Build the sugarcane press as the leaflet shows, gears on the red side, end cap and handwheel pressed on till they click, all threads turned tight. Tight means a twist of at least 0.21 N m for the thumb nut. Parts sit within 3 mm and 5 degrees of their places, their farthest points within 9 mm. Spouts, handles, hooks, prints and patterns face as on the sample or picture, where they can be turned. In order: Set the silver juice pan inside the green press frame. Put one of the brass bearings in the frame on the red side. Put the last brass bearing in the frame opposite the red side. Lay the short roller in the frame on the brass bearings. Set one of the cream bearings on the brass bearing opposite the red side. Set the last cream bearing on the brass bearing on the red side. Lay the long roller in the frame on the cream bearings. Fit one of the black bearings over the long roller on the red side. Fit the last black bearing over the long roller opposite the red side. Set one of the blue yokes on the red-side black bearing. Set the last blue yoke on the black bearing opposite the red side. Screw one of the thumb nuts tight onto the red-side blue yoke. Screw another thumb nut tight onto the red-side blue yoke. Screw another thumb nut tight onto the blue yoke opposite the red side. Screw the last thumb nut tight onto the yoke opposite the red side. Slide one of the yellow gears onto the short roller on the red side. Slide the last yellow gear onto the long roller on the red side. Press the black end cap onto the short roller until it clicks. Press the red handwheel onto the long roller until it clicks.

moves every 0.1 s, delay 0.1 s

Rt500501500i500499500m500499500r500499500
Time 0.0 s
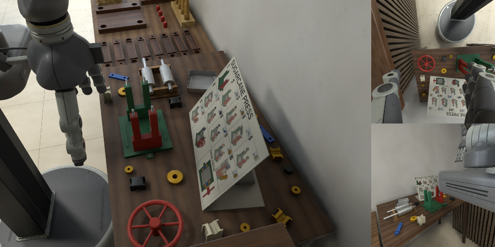C547 R451605352500600500485500599152t500408676i530590678m500590678r470590678e372503400

R502503504t500505500i500495500m500495500r500495500
R504508511
R509517522t500504500i500496500m500496500r500496500
R513527534t500503500i500497500m500497500r500497500
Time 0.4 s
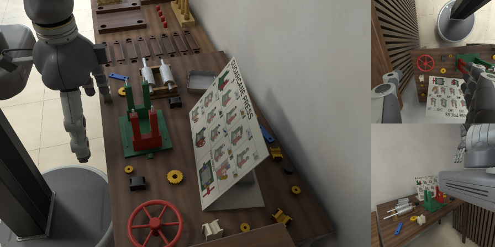C547 R452608355500600500485500599149t500412676i530585678m500585678r470585678e372503400

R516533542t500507502i500497501m500497501r500497501
R518532544t500502499i500499499m500499499r500499499
R518530545500501500500t500506502i500497501m500497501r500497501
R518529545500503500500t500514504i500492502m500492502r500492502
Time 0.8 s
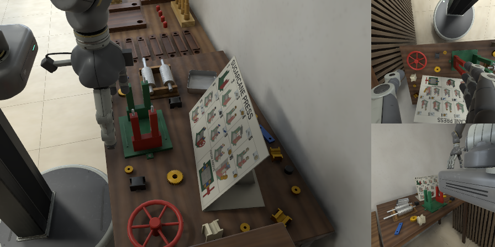C547 R460622373499600500486500599142t500417677i530582679m500582679r470582679e377504399

R518528546500503499500t500502500i500499500m500499500r500499500
R519527547501503499500t500495498i500502499m500502499r500502499
R519526547501503499500i500505498m500505498r500505498
R519526546500503499500
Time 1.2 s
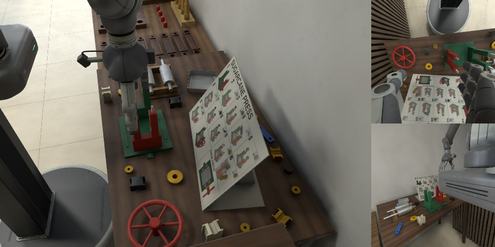C547 R467633391499600500490500600135t500421678i530580679m500580679r470580679e387507397

R519526546500503500500
R519525547501503500500e533515499
R519525547501503499500e533516503
R519525547500503499500e534517509
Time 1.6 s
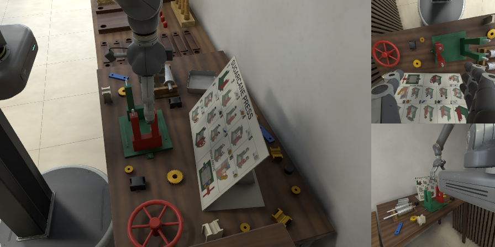C547 R477646414499600500496500600144t500416676i530583678m500583678r470583678e401513396

R519524548500503499500e535518513
R520524548500503499500
R519524547500503499500
R519524547500503499500
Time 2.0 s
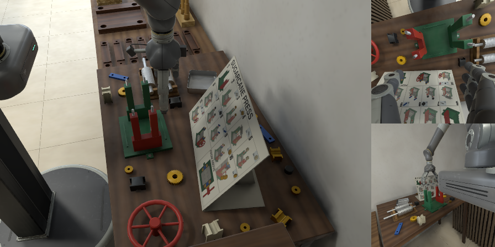C547 R484655432499600500500500600144t500415676i530583678m500583678r470583678e417521402

R520524548501503499500
R520524548501503499500
R520524547500503499500
R520524547500503499500
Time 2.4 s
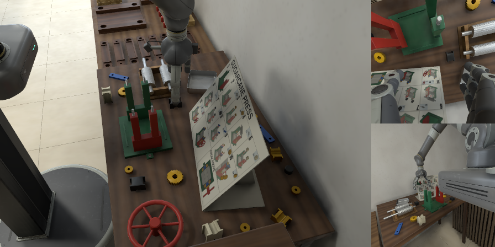C547 R494668456499600500506500600144t500415676i530583678m500583678r470583678e431532413

R519523547
R520523547501502499500
R520523547
R520524548
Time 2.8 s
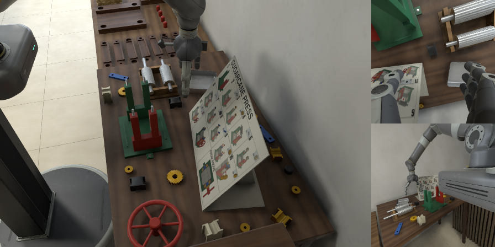C547 R503678477499600500509500600144t500415676i530583678m500583678r470583678e442545427

R521524547
R521524547
R518522541e510541530
R514519533
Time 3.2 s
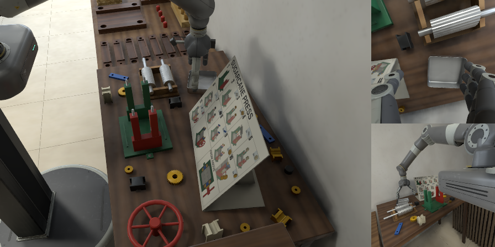C547 R512689498499600500509500600144t500415676i530583678m500583678r470583678e449563443

R511514522
R507510513
R503507506
R502504502
